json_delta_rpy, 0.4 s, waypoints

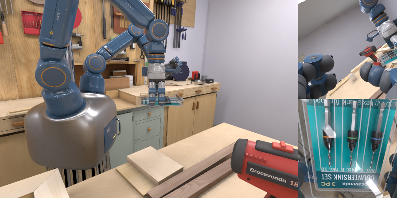R 407 -158 257, 1 -1 -100, 14 -99 1, 106, tips 0 -62 116, 15 66 117, -15 66 117. L 462 127 346, 29 -91 31, -73 -41 -54, 31, tips 0 27 108, 15 -26 109, -15 -26 109. Camera 456 -774 403, -11 96 -25, 99 12 2

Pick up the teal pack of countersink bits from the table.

{"right": {"position": {"x": 4.4, "y": 20.4, "z": 54.4}, "rotation": {"roll": -0.1, "pitch": 0.0, "yaw": 17.0}, "grip": 0.79, "thumb": {"thumb_x": 0.0, "thumb_y": 20.6, "thumb_z": 2.0}, "index": {"index_x": 0.0, "index_y": -16.8, "index_z": 3.5}, "middle": {"middle_x": 0.0, "middle_y": -17.0, "middle_z": 3.5}}, "left": {"position": {"x": -3.9, "y": -1.3, "z": 10.5}, "rotation": {"roll": -10.5, "pitch": -10.6, "yaw": 5.9}, "grip": 0.20, "thumb": {"thumb_x": 0.0, "thumb_y": -5.1, "thumb_z": -2.3}, "index": {"index_x": 0.0, "index_y": 4.2, "index_z": -1.3}, "middle": {"middle_x": 0.0, "middle_y": 4.0, "middle_z": -1.3}}}
